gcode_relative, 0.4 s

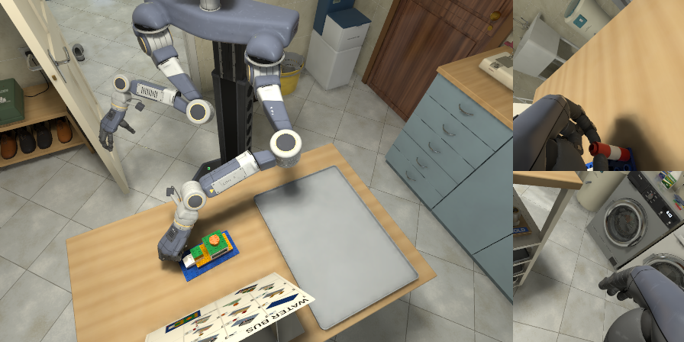R 335 -298 914, 0 0 -100, 97 -25 0, 96, tips 15 -12 123, 21 106 124, 4 106 125, -13 107 122, -28 104 102. L 660 158 908, 10 17 -98, -92 39 -3, 4, tips 17 -33 106, 18 -58 108, 6 -45 63, -10 -43 56, -22 -42 51. Base. Camera 877 485 1845, -54 -19 -82, -38 92 4

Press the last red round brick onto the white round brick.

T2 G91 G1 X0.3 Y-0.7 Z-0.6 A0.0 B0.0 C0.0 S9.3
T2 M100 (thumb) -0.6 13.1 5.0
T2 M100 (index) -2.5 -15.0 5.6
